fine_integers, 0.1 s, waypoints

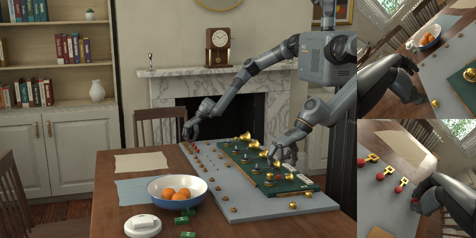R 656 -326 43, 0 0 -100, 100 5 0, 11, tips 17 33 123, 25 61 124, 6 60 124, -13 40 65. L 474 475 182, 0 0 -100, -100 -3 0, 63, tips 17 -7 124, 27 -86 125, 6 -87 125, -13 -40 67. Base. Camera 1011 1602 654, -14 -96 -24, -99 15 -3
65590,-32641,4275,21652,22725,-41,1068,1716,3316,12328,2474,6058,12437,560,6008,12449,-1315,4030,6457,47358,47545,18241,-22508,21870,-10,6286,1703,-714,12361,2713,-8604,12492,560,-8696,12497,-1312,-4047,6672,0,0,0

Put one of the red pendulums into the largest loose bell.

64757,-31498,6275,21689,22734,-53,0,1716,4016,12127,2472,5706,12338,560,5576,12290,-1320,4034,5976,47336,47581,18229,-22508,21869,-8,6293,1711,-705,12361,2706,-8675,12492,560,-8765,12494,-1331,-4041,6609,3,1,7
